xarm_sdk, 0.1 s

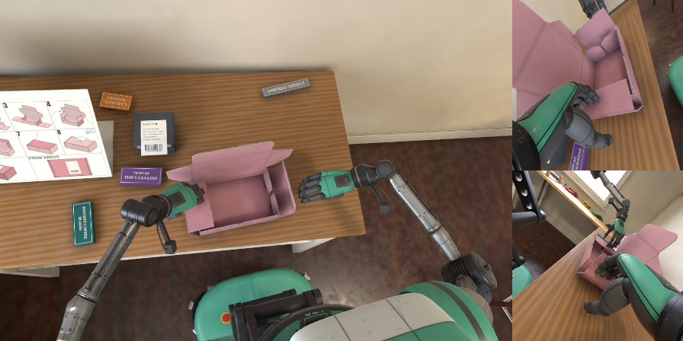R 390 -161 97, 1 36 -93, 0 93 36, 59, tips 15 9 125, 21 83 125, 4 83 125, -12 83 122, -28 84 109. L 437 213 91, 7 4 -100, -35 94 2, 73, tips 15 -2 124, 21 -90 125, 4 -91 125, -12 -92 122, -27 -92 108. Base. Camera 203 191 1105, 28 -19 -94, -23 -97 13
right.set_servo_cartesian([389.7, -161.3, 96.9, 158.7, 0.7, 179.7])
right.set_gripper_position(519)
right.move_thumb(15.4, 9.2, 124.6)
right.move_index(20.5, 83.1, 125.4)
right.move_middle(4.0, 82.7, 125.3)
right.move_ring(-12.2, 83.3, 121.6)
right.move_little(-27.8, 84.3, 109.3)
left.set_servo_cartesian([436.6, 213.3, 91.0, 179.1, 4.4, -159.4])
left.set_gripper_position(649)
left.move_thumb(15.3, -2.5, 124.0)
left.move_index(20.9, -90.1, 125.1)
left.move_middle(4.1, -91.3, 125.1)
left.move_ring(-12.1, -91.5, 121.7)
left.move_little(-27.4, -91.8, 108.3)
base.move(0.0, 0.0, 0.0)

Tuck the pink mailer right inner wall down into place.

right.set_servo_cartesian([391.4, -151.9, 85.8, 157.2, 0.7, 179.6])
right.set_gripper_position(452)
right.move_thumb(15.4, 13.2, 124.6)
right.move_index(20.5, 78.1, 125.4)
right.move_middle(4.0, 77.7, 125.3)
right.move_ring(-12.2, 78.3, 121.6)
right.move_little(-27.8, 80.3, 109.3)
left.set_servo_cartesian([433.7, 216.3, 79.9, 177.0, 3.8, -159.8])
left.set_gripper_position(629)
left.move_thumb(15.3, -2.6, 124.0)
left.move_index(22.1, -91.0, 125.4)
left.move_middle(3.2, -86.4, 126.1)
left.move_ring(-12.1, -91.3, 121.7)
left.move_little(-27.6, -93.1, 108.2)
base.move(0.1, -0.1, 0.0)
